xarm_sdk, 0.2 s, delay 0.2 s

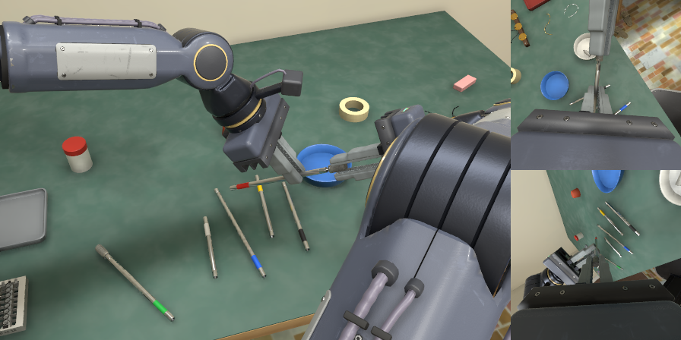R 629 -144 172, 0 85 -53, -35 -50 -79, 11. L 628 -75 138, 17 -51 -84, -98 -9 -15, 7. Camera 131 -233 655, 65 29 -70, 38 -92 -2
right.set_servo_cartesian([629.4, -143.8, 171.8, -123.7, 17.1, -11.2])
right.set_gripper_position(83)
left.set_servo_cartesian([628.0, -74.8, 137.9, -170.1, -31.5, -89.8])
left.set_gripper_position(51)

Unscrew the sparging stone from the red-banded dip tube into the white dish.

right.set_servo_cartesian([629.4, -145.0, 171.7, -122.5, -9.5, 5.6])
right.set_gripper_position(0)
left.set_servo_cartesian([627.6, -74.9, 138.0, -171.3, -31.6, -90.2])
left.set_gripper_position(0)
